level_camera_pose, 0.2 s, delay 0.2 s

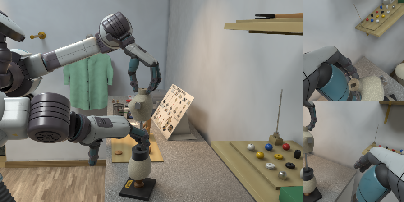R -77 336 723, 12 85 52, 90 -31 29, 119, tips 21 -14 152, 30 130 154, 6 130 155. L -20 228 1057, -1 100 0, -99 0 13, 27, tips 21 -33 153, 34 -80 155, 9 -80 154. Base. Camera 660, 1 25 97, 100 -5 0
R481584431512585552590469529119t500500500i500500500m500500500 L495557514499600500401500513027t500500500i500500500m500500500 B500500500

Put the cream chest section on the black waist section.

L495565514499600500401499513012t503476494i498513496m499509496
